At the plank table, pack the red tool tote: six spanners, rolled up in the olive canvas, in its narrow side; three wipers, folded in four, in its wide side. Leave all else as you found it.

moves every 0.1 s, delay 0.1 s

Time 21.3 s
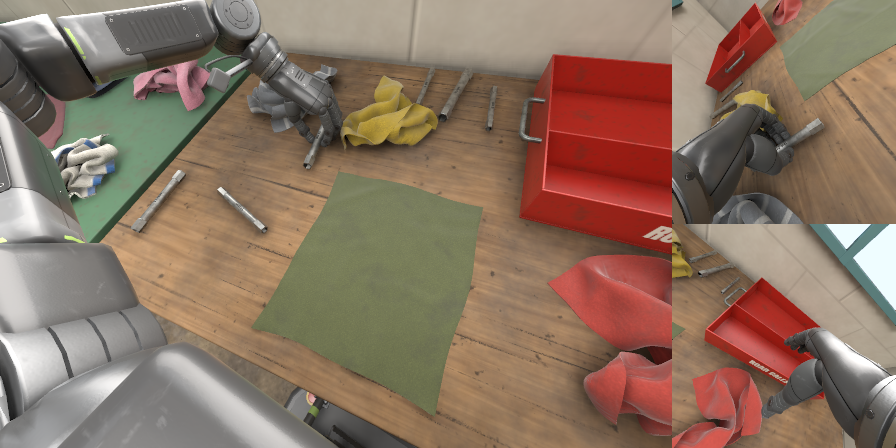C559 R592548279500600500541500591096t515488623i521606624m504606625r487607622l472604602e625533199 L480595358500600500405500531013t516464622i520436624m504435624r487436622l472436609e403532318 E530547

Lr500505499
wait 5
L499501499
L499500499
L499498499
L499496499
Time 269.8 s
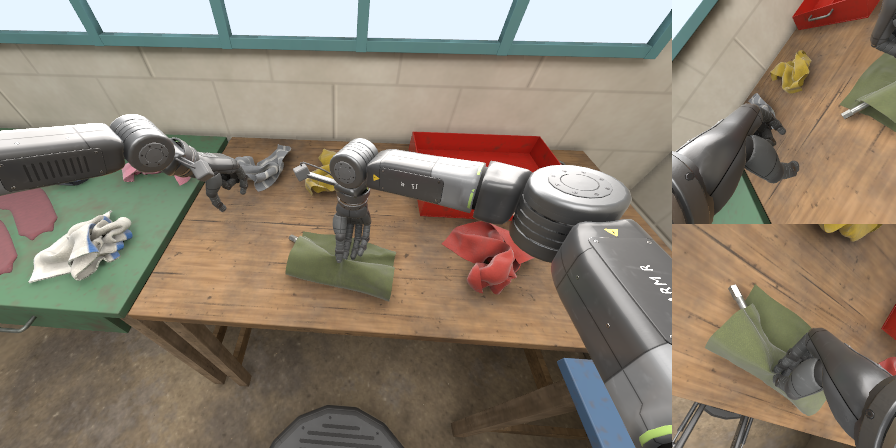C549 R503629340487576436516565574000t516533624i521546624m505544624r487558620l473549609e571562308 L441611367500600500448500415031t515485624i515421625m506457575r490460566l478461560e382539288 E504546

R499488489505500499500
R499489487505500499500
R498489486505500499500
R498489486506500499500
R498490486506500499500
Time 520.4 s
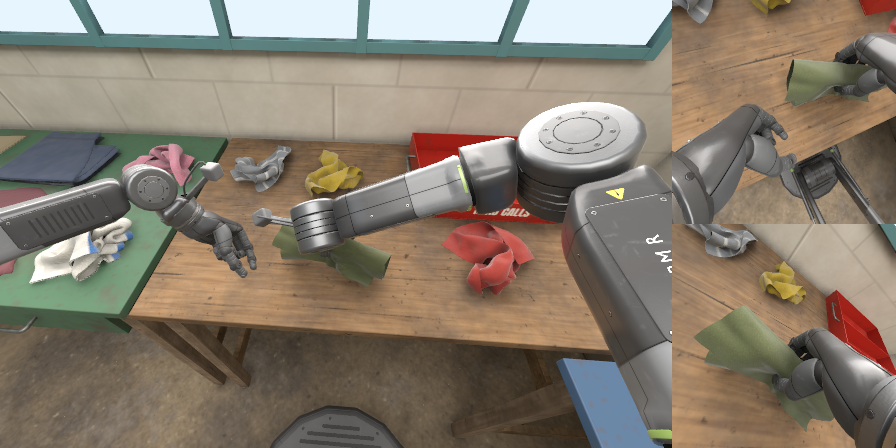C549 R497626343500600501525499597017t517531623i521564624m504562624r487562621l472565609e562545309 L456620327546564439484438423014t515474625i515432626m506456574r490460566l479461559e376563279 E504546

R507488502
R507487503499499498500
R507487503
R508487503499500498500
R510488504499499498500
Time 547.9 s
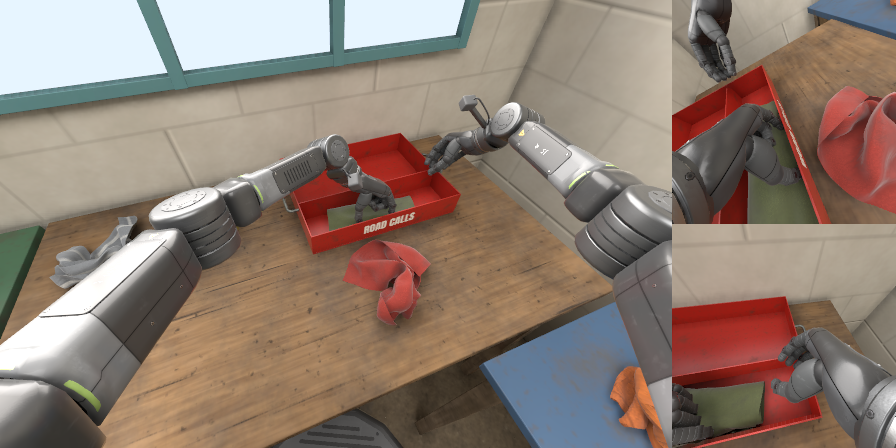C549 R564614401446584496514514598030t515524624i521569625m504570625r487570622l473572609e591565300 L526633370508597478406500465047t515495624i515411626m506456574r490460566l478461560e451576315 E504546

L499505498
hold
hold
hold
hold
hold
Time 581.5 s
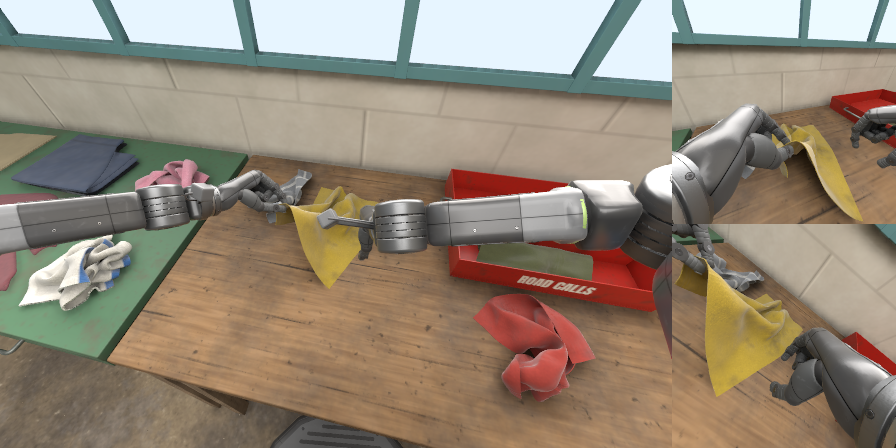C549 R513621341487599503506497600024t515520624i515574625m506543574r490540566l478539559e595556300 L471607358571571505476531408000t516460624i516446624m506455563r490457556l478458551e378554284 E504546

R478509489499494499500
R480510490499494498500
R483510492499494498500
R487511495499495499500
R489512497500496499500
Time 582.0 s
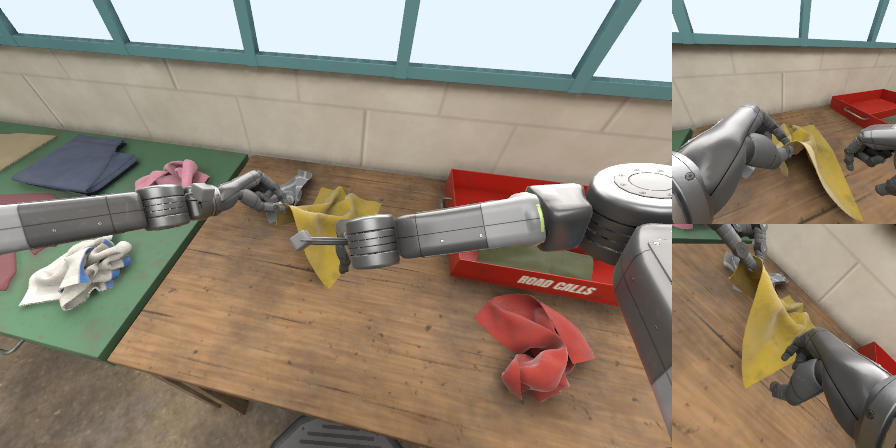C549 R503627336490600500495500600024t515520624i515574625m506543574r490540566l478539559e587559304 L471608358571571505476531408000t516460624i516446624m506455563r490457556l478458551e378554284 E504546

R492513498500496499500
R493513500500496499500
R494512500500497499500
R494510499501497499500
R496507499
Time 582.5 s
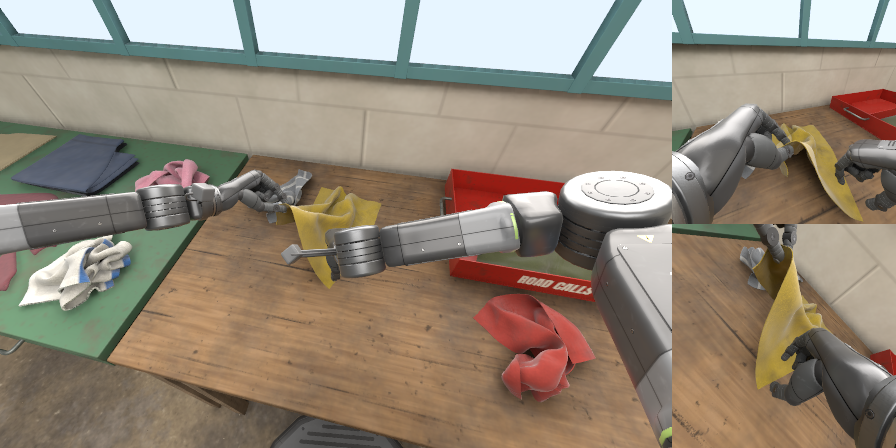C549 R498634336493600499489500599024t515520624i515574625m506543574r490540566l478539559e582563305 L471608358571571505476531408000t516460624i516446624m506455563r490457556l478458551e378554284 E504546

R498504500500499500500
hold
hold
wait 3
R502499499
hold
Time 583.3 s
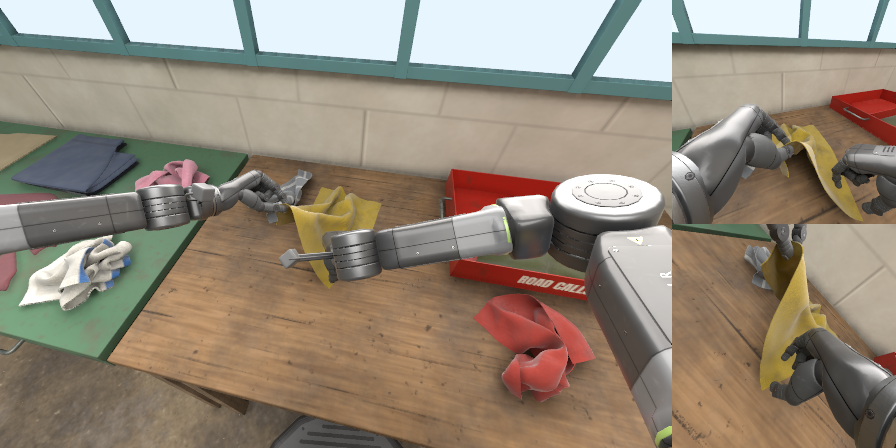C549 R498636336493600499488500599024t515520624i515574625m506543574r490540566l478539559e580564305 L471608358571571505476531408000t516460624i516446624m506455563r490457556l478458551e378554284 E504546

hold
hold
R500505502500505499500
R498510504500510498500
R497511503500509499500
R499508501501505499500i500501500
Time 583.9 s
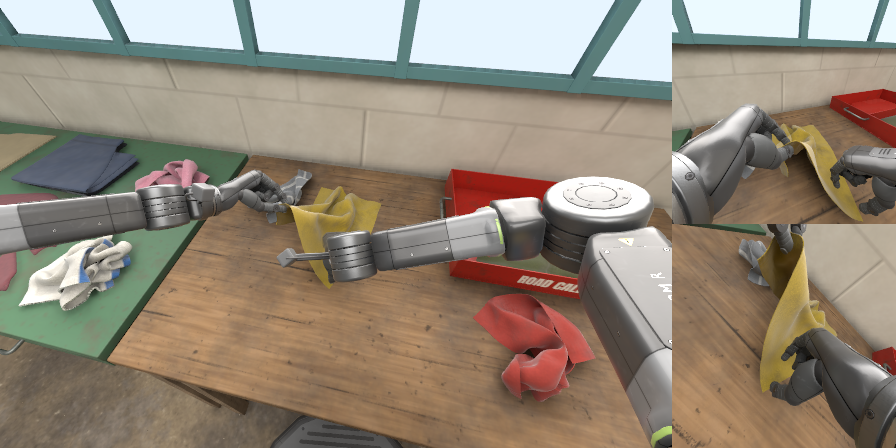C549 R497638337494600499494500600024t515520624i515574625m506543574r490540566l478539559e577566306 L471608358571571505476531408000t516460624i516446624m506455563r490457556l478458551e378554285 E504546

R501506500t500505500i500496500m500500499r500500499
R501505499500501500500t500501500i499500500m500501500r500501500
Rt500504500i500496500m500500499r500500499
Rt500498500i500501500m500500501r500500501
hold
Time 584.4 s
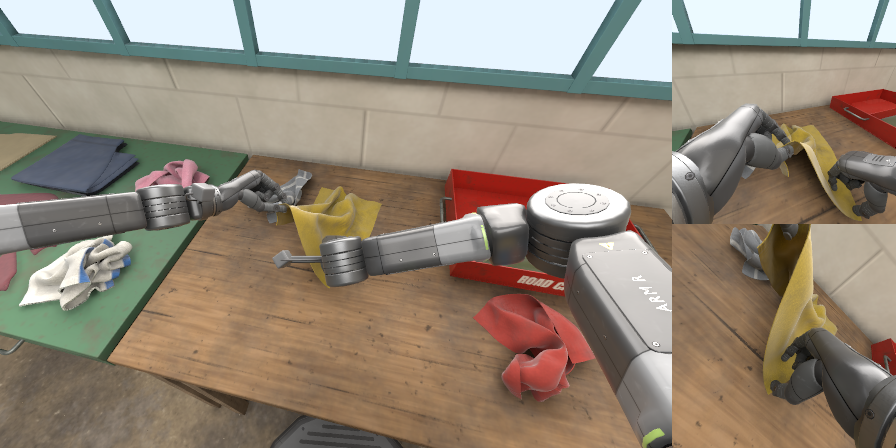C549 R497641338495600500500500600021t515522624i515572625m506544574r490540566l478539559e575568306 L471608358571571505476531408000t516460624i516446624m506455563r490457556l478458551e378554285 E504546

Rt500503500i500497500
Rt501513498i501487498m500500498r500500498l500500499
Rt502524494i503477494m500500497r500500497l501500497
Rt502524493i503477493m500500497r500500497
Rm500500497r500500497l501501497
Rt500504499i500496499m500500497r500500497
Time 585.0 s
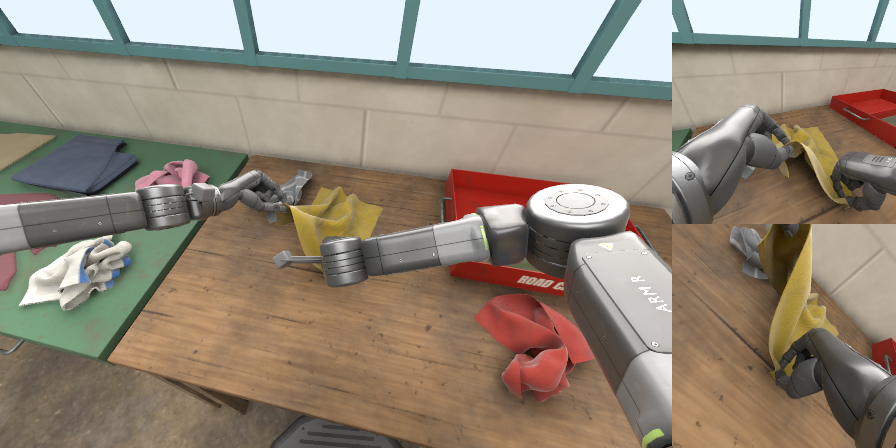C549 R497642338495600500500500600000t516539620i517554621m506543571r490540563l479539556e575568306 L471608358571571505476531408000t516460624i516446624m506455563r490457556l478458551e378554285 E504546

Rm500500497r500500497l500500498
Rt500503500i500497500m500500497r500500497l500500498
Rt501510497i502490497m500500497r500500497l500500498
Rt501513496i502487495m500500497l500501498
Rt502518493i503483492m500500497r500501498l500501498
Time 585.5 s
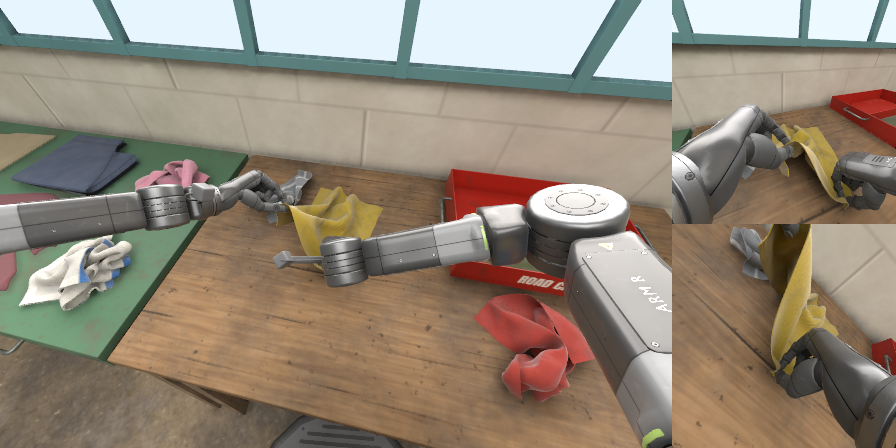C549 R497642338495600500500500600000t516540621i517555623m506544567r491540559l479540553e575568306 L471608358571571505476531408000t516460624i516446624m506455563r490457556l478458551e378554285 E504546

Rt502519492i503481491
Rt502519492m500501498l500501499
R501499499i504480491r499501499
Rt502519492
Rt502520492r499501499
R501499499i504479490r500501499
Rt502521491r500502499
Ri504478490
hold
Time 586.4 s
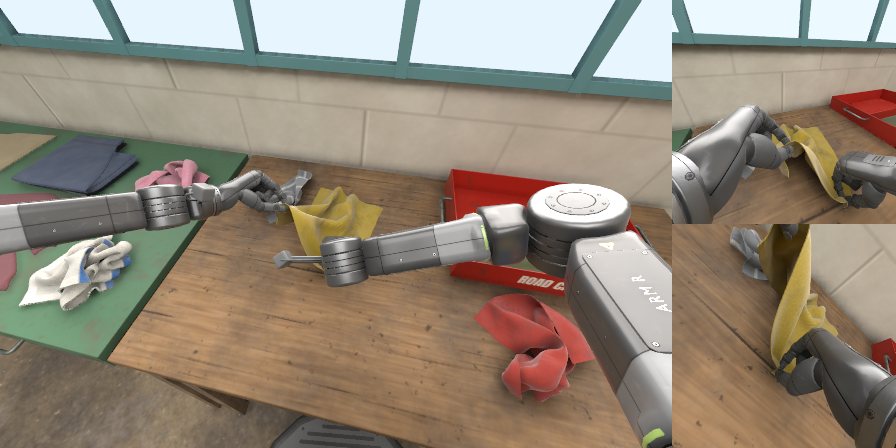C549 R497641338495600500500500600000t516540622i517555624m506545563r490543556l478542551e575568306 L471608358571571505476531408000t516460624i516446624m506455563r490457556l478458551e378554285 E504546

hold
Rt502522490i504477489
hold
R501499499
R501496499
R501492499t503523490
R501490499
R501490499
R502490499
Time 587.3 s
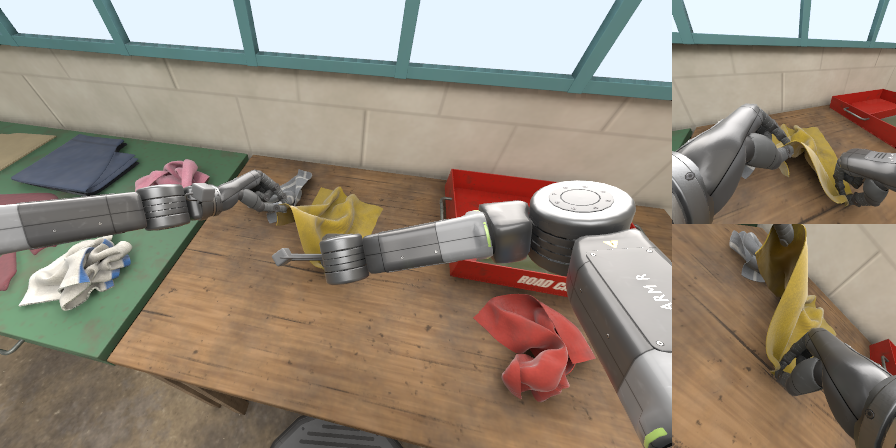C549 R497639338495600500499500600000t516540623i516555624m506545563r490543556l478542551e576567306 L471608358571571505476531408000t516460624i516446624m506455563r490457556l478458551e378554284 E504546

R502490499i505476488
R501493499t503523489
hold
hold
R502497499501500501500 L501497498500500501500
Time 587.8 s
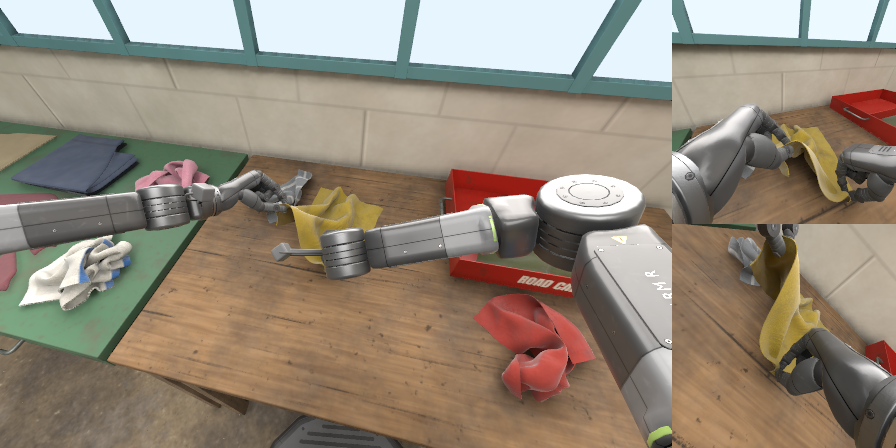C549 R497636338495600500500500600000t516540623i516555624m506545563r490543556l478542551e576565306 L471608358571571505476531408000t516460624i516446624m506455563r490457556l478458551e378554284 E504546

R505493499 L502494498500499502500
R509487499501501503500 L503491498500499503500
R512483499501502504500 L503488499499499505500
R514479498502503505500 L504485499499498506500
R516476498502503505500 L505482498499498507500
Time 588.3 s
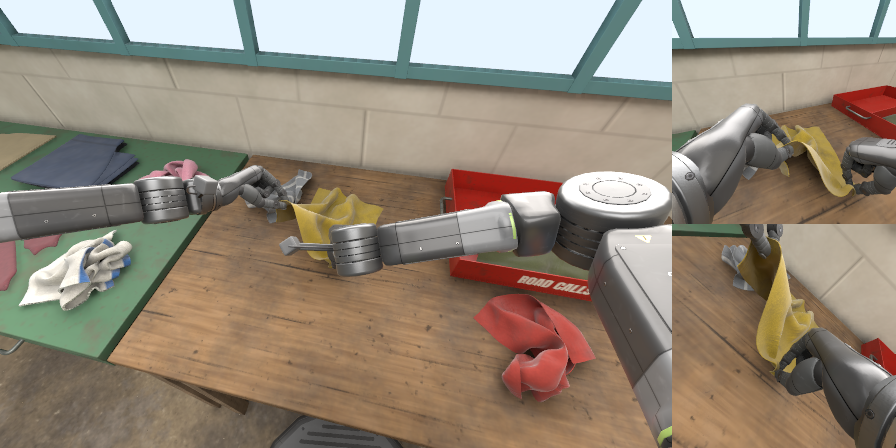C549 R501631338490600502501498600000t516540623i516555624m506545563r490543556l478542551e581563305 L472604358567574506476529407000t516460624i516446624m506455563r490457556l478458551e379549285 E504546

R517475498502503505500 L504483497499498507500
R517475498502502505500 L504482498499498508500
R517475498502502505500 L504483498498498508500e512464504
R517475498502503505500 L505482498498498507500e513466503
R517475498502503505500 L505483497499498507500e511472501
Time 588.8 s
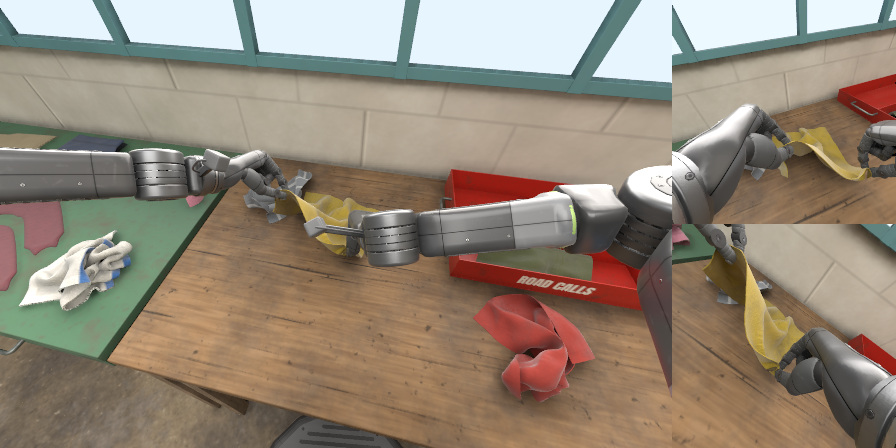C549 R509618337482598506507495600000t516540623i516555624m506545563r490543556l478542551e593558301 L473596358556582506476523406000t516460624i516446624m506455563r490457556l478458551e383534287 E504546

R517476497502503505500 L504485495499498507500e511475500
R516475496502503505500 L505485492499498506500
R516476494502503504500 L505487490499499505500
R516475493502503504500 L505489487499499505500e502490496
R516475493501503504500 L505490487500499505500e499498497
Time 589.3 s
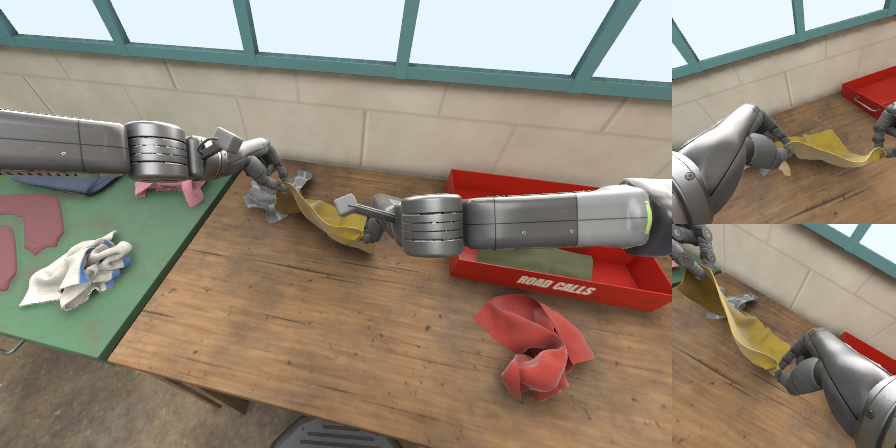C549 R517606336474596511513492599000t516540623i516555624m506545563r490543556l478542551e603553295 L475589355547588506477519405000t516460624i516446624m506455563r490457556l478458551e387521286 E504546

R516476493501503504500 L504490486499499505500e497501497
R516476493502503504500 L504489486499499505500e497501497
R515475493502503505500 L505490486499499505500e498501498
R516475493501503504500 L505491486499500505500e499501499
R515477493501502504500 L504491486499500505500e499501499
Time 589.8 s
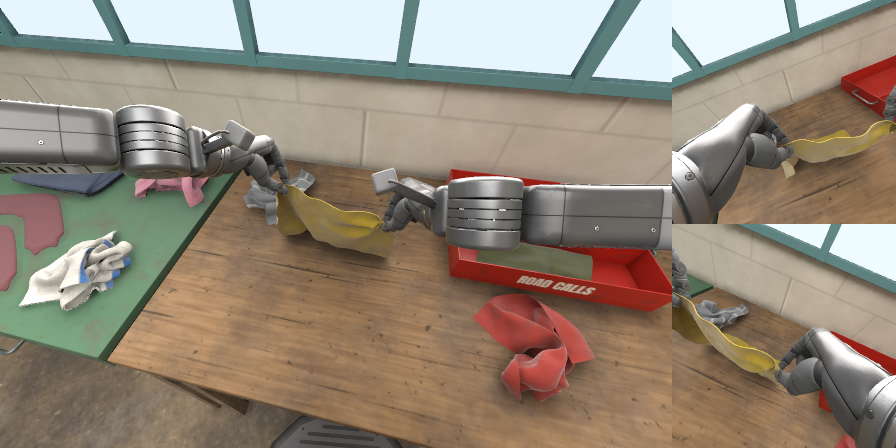C549 R524593333467593516519490598000t516540623i516555624m506545563r490543556l478542551e613548287 L476585348539592506477516404000t516460624i516446624m506455563r490457556l478458551e386521285 E504546

R514481491500502504500 L504493485498499505500e498502500
R511487488497502503500 L503498484495499505500e500503502
R508493486494502502500 L502503483493500505500
R504501483491501502500 L500509482490500505500e503500504
R501507481489500502500 L499513481489500506500e503503506
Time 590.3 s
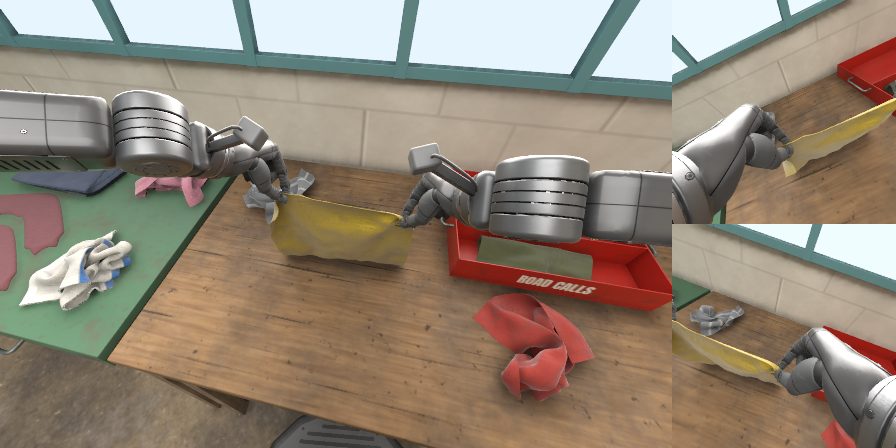C549 R530586327462592512523496597000t516540623i516555624m506545563r490543556l478542551e619545279 L477584340530595499477506403000t516460624i516446624m506455563r490457556l478458551e386522285 E504546

R500511482489500501500 L499515482488500505500
R500510484491500500500 L499513484490500504500
R500506488493500500500 L498509489492500503500
R500504492495500500500 L499506492495500503500
R501502496 L499502496
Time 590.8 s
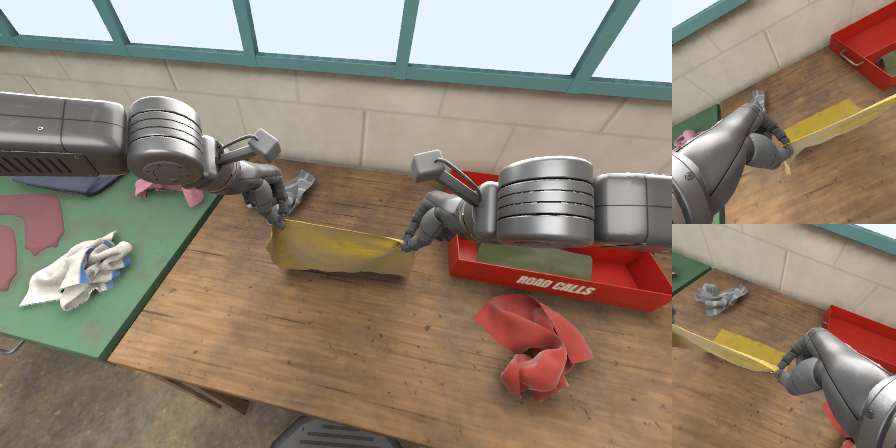C549 R530591319461592498523512597000t516540623i516555624m506545563r490543556l478542551e620545278 L476591332523596482477487403000t516460624i516446624m506455563r490457556l478458551e387523288 E504546

R501500498 Li505524488
hold
hold
hold
R500499499
hold
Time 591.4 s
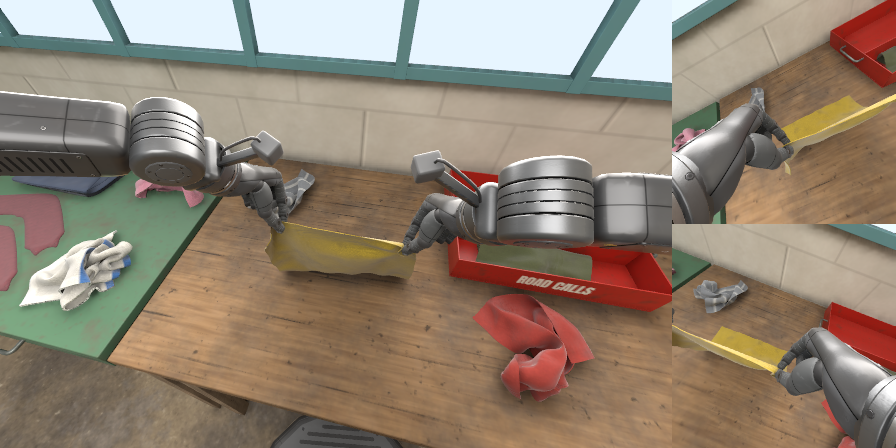C549 R530591318461592496523514596000t516540623i516555624m506545563r490543556l478542551e620545278 L476591331522596481477486404000t515460624i516446624m506455563r490457556l478458551e388522288 E504546

hold
L500499499
hold
L500500499
R500502500499500500500 L500502500499500500500
R500506501 L500506501
R501510502498499499500 L501510502498500500500
R501514502497499498500 L501514503497500501500
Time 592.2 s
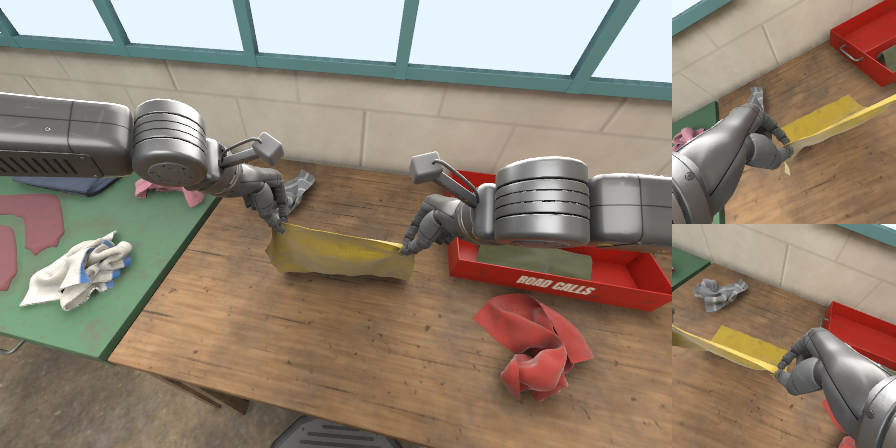C549 R530593319461592496523514596000t516540623i516555624m506545563r490543556l478542551e620546278 L476593331522596480477485404000t515460624i516446624m506455563r490457556l478458551e388523289 E504546

R501517503496500498500e496503505 L501517504497500501500
R501519505495500498500 L502519505496500501500
R501519507495499498500 L502519507495500501500
R502518508494499499500 L502518510495500501500e512504513
R503517510493500500500 L503517512494500501500
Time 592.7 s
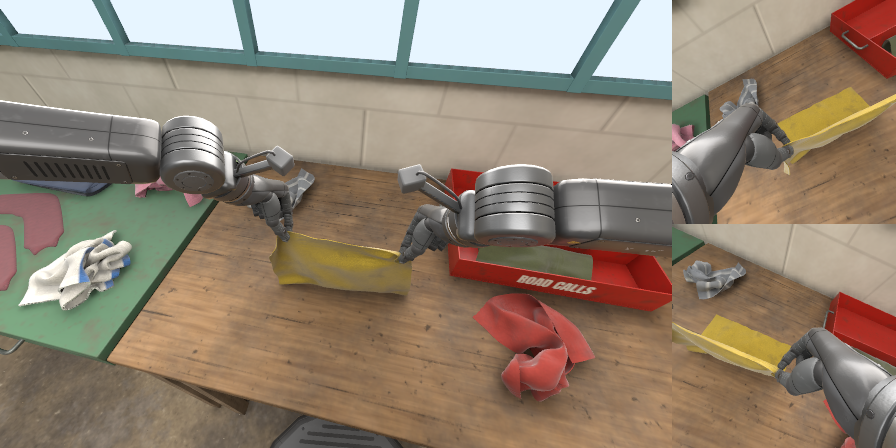C549 R530602321464593488522521595000t516540623i516555624m506545563r490543556l478542551e618548281 L477601333520594474477478405000t515460624i516446624m506455563r490457556l478458551e392526294 E504546

R503516512493500501500 L504516514493500502500
R503516513493500502500 L504516515493500502500
R504516513493500502500 L504516515493500502500
R504515513492501502500 L503515514492500502500
R503515513492501502500 L503515515492500502500
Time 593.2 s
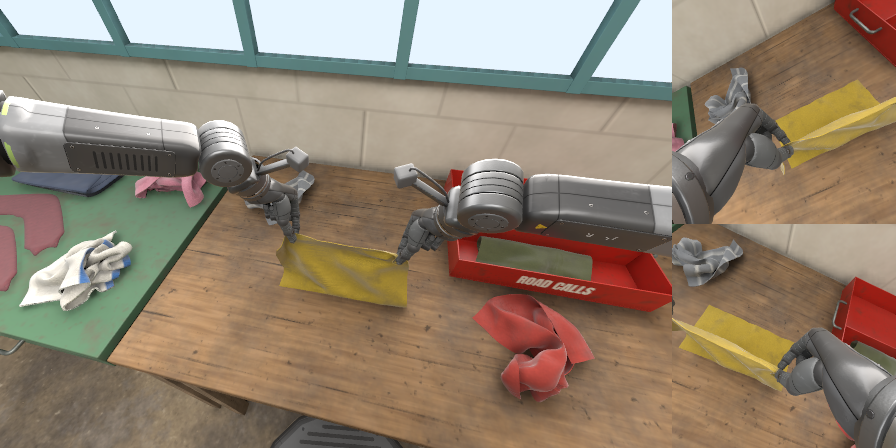C549 R532611327463589476521534592000t516540623i516555624m506545563r490543556l478542551e617553283 L479611341517591462478466409000t515460624i516446624m506455563r490457556l478458551e399530302 E504546

R503515513492500502500 L503515516492500502500
R503516512492500502500 L503516516492500502500
R503515513492500502500 L503516515492500502500
R503516513492500502500 L503516514492500502500t503473487
R503516513492500502500 L503516514492500502500
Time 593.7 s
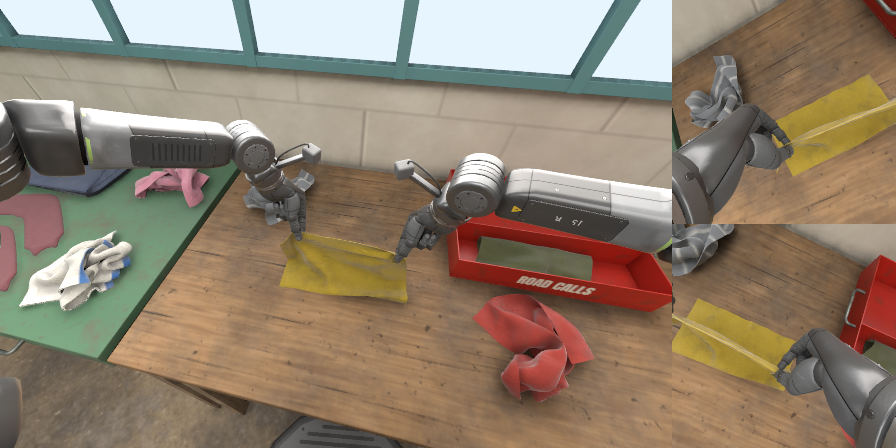C549 R533620333459583462520548585000t516540623i516555624m506545563r490543556l478542551e613557286 L481619348514584448480451415000t515460624i516446624m506455563r490457556l478458551e409538309 E504546

R503516512492500502500 L504516515492500502500
R503516512492500501500 L503516515492500502500e526517512
R503517511492500501500 L503517513492499502500
R503518511492500502500 L503518513493499502500
R503517510493500502500 L503518512493500501500
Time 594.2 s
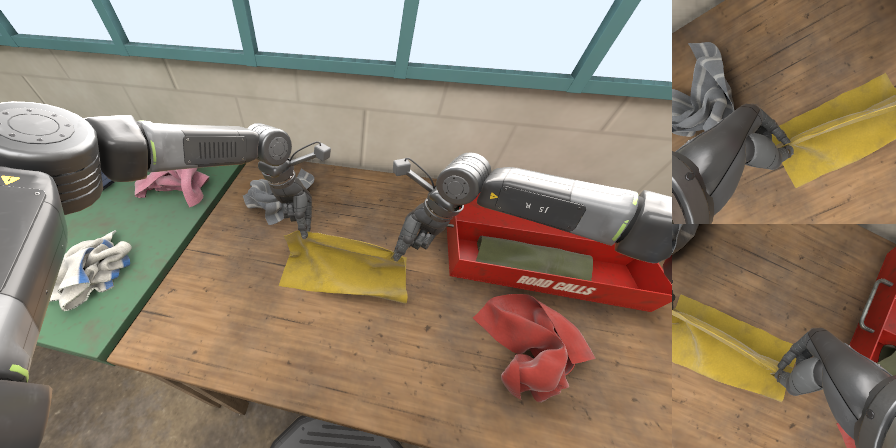C549 R535628339457575450518561577000t516540623i516555624m506545563r490543556l478542551e608562290 L482628356511576436482438424000t515460624i516446624m506455563r490457556l478458551e421547315 E504546

R502515509494500501500 L502515510494500501500
R502512507495500501500 L501512507495500501500
R501509505496500501500 L501508505497500501500
R500505502 L501506503498500501500
R500501500
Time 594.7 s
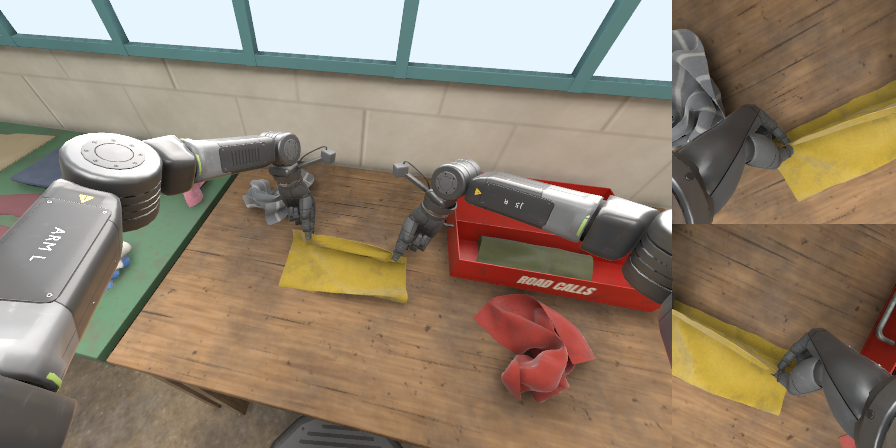C549 R536636344455568442516570569000t516540623i516555624m506545563r490543556l478542551e602567293 L484636360510569428483430431000t515460624i516446624m506455563r490457556l478458551e432557317 E504546

hold
R500499499
hold
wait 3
R499499500 L498499500
hold
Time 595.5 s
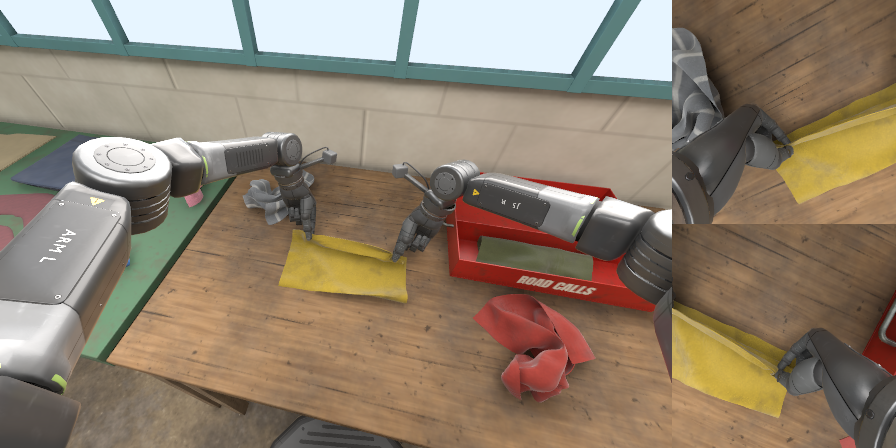C549 R536637344455567442516570569000t516540623i516555624m506545563r490543556l478542551e602568294 L484636361509568428484429431000t515460624i516446624m506455563r490457556l478458551e433559317 E504546

R499499499
hold
hold
R500498499 L500498498
Rt502521491i504479490 L499497498t502478490i504520491m500500501r500501501l500500501
R499497498t502515495i503485494m500500502r500499502l500500501 L499497498t501490496i502508497m500499504r500502503l501502503
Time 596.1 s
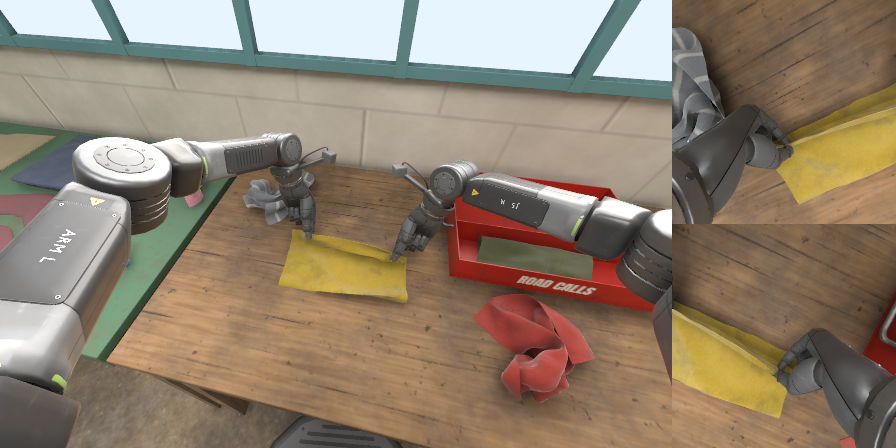C549 R536636344455567442516570569000t516540623i516555624m506545563r490543556l478542551e601568294 L484636361509568428484429431000t515460624i516446624m506455563r490457556l478458551e433559317 E504546

R499497497t500502499i500497499m500497504r500499504l501498505 L499498498t500502500i500498500m500501509r500504506l501503505
Rt499492501i498506501m500499509r500497507 L499498497t500509501i499491501m500502509r500501505l500501504
R500498498t499493501m500500508r500498507l501498506 L499497497t499506501i498494501r500501504l500500503
R499497498t499488502i498511501r500499505l500499504 Lt499510501i498491501m500500503l500500502
R499497497t500495501i499504500r500500502 L500497498t500503500i500498500r500500502
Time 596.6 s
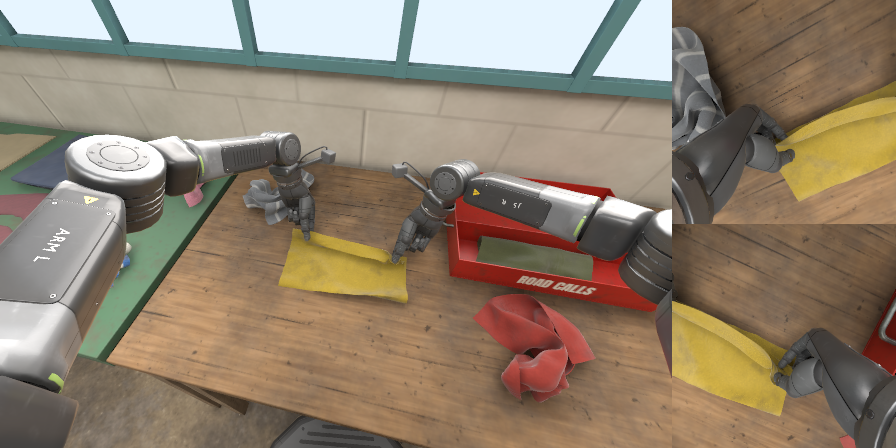C549 R535636343455567442516570569003t515534624i516560625m507543572r490540564l479539557e602568293 L483635360509568428484429431003t515467625i515439625m507457573r490460563l478461557e432558317 E504546

R499497498t500494500i499506500m500500502r500500502l500500501 L500497498t500506500i500494500r500500502l500500502
R500496500i500504500 L500496499r500500502
R501495505i500503500 L501495504r500500502l501500502
R502494510 L502494510
R502493512 L503494512
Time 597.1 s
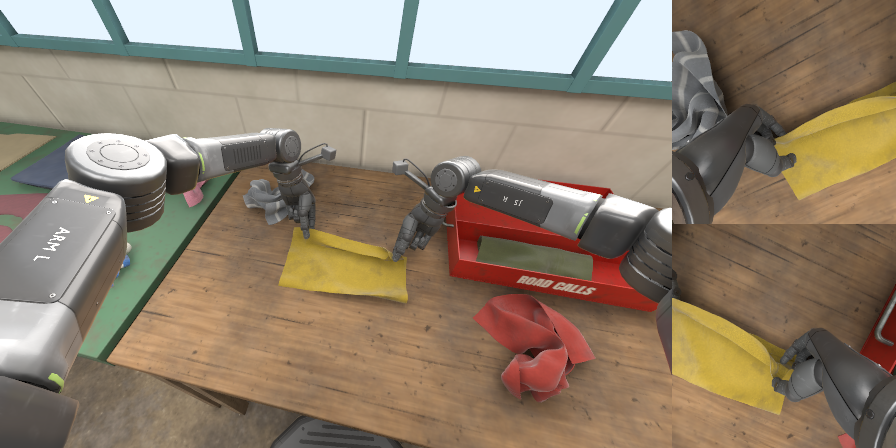C549 R536634345455568442516570569014t515527624i515567625m507544575r490540566l479539559e602567294 L484634362509568428484429431014t515473625i515433626m507456574r490460565l479461559e433557318 E504546

R503492512 L503492512
R502486510 L503485510
R502479508e495488505 L502479508
R501475508 L501475507
R501476507 L501476506
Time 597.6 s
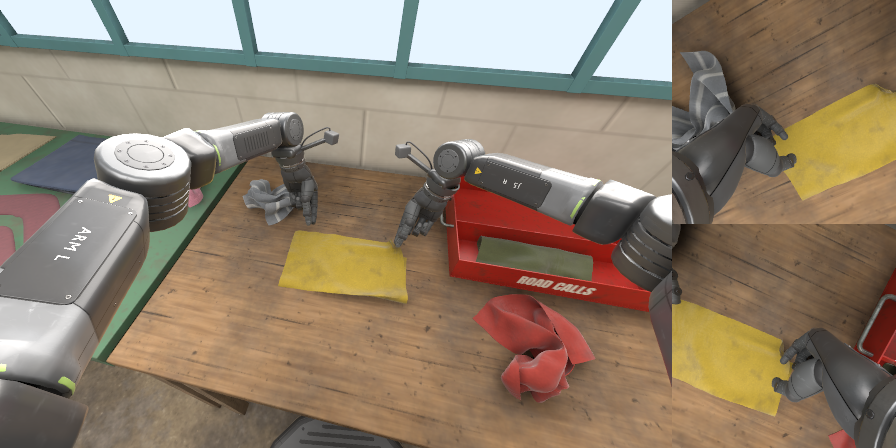C549 R537628351454567442516570569014t515527624i515567625m507544575r490540566l479539559e599565296 L485628368509568428484429431014t515473625i515433626m507456574r490460566l479461560e440558318 E504546

R501485504 L500486504
L500493501
hold
hold
hold
